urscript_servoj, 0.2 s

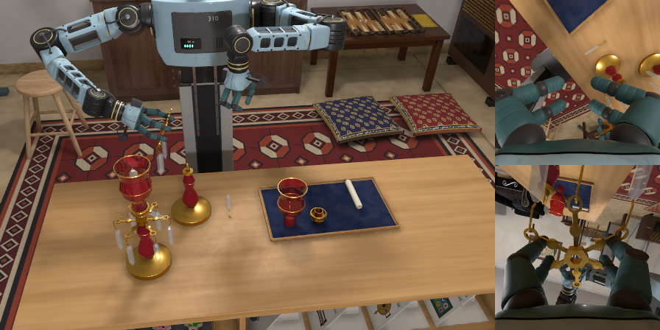R joints 33 79 -53 120 -39 41 -7, 402 -130 274, 14 92 -38, -97 5 -23, 78, tips 17 -49 133, 19 45 134, -19 43 133, -19 -46 133. L joints 97 37 -85 112 -81 96 42, 408 93 334, 0 0 -100, 83 -56 0, 30, tips 19 23 109, 19 -23 109, -19 -24 109, -19 24 109. Torso joints 733. Base. Camera 1660 -7 1118, -78 8 -62, 10 100 1
servoj([0.5679, 1.3703, -0.9301, 2.0937, -0.6797, 0.7088, -0.1297]) # right
rq_move(78) # right
set_thumb([0.017, -0.049, 0.133]) # right
set_index([0.019, 0.045, 0.134]) # right
set_middle([-0.019, 0.043, 0.133]) # right
set_ring([-0.019, -0.046, 0.133]) # right
servoj([1.6940, 0.6511, -1.4891, 1.9583, -1.4198, 1.6744, 0.7282]) # left
rq_move(185) # left
set_thumb([0.019, 0.023, 0.109]) # left
set_index([0.019, -0.023, 0.109]) # left
set_middle([-0.019, -0.024, 0.109]) # left
set_ring([-0.019, 0.024, 0.109]) # left
set_torso([0.733])
set_base([0.000, 0.000, 0.0000])

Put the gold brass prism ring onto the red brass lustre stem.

servoj([0.7179, 1.3515, -0.9798, 2.1432, -0.9972, 0.7520, 0.2277]) # right
rq_move(111) # right
set_thumb([0.019, -0.039, 0.134]) # right
set_index([0.019, 0.029, 0.134]) # right
set_middle([-0.019, 0.027, 0.133]) # right
set_ring([-0.019, -0.029, 0.134]) # right
servoj([1.6953, 0.6659, -1.5060, 1.9737, -1.4324, 1.6572, 0.9002]) # left
set_ring([-0.019, 0.023, 0.109]) # left
set_base([0.000, 0.000, 0.0004])
